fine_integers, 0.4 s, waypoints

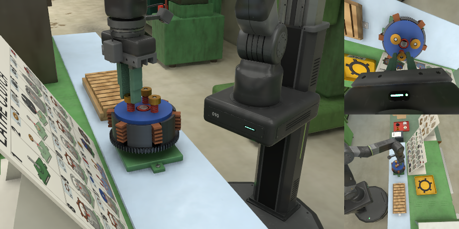R 593 42 140, 0 0 -100, 3 100 0, 24. Base. Camera 1024 593 429, -64 -64 -43, -71 70 0
59318,4249,14046,-438,-31391,57,2408,0,0,0

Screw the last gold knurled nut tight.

59351,4207,14066,-5555,-30927,-5,1588,6,3,-1
